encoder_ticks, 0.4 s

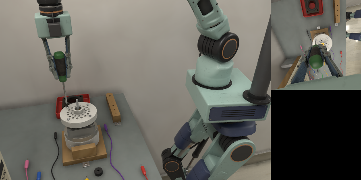R joints -27 30 -27 78 15 75 74, 570 90 298, 0 1 -100, -96 -27 -1, 26. Torso joints 386. Base. Camera 385 810 642, -6 -86 -51, -100 7 0
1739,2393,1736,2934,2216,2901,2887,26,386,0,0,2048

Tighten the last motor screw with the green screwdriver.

1820,2376,1858,2936,2150,2893,2341,0,386,0,0,2048
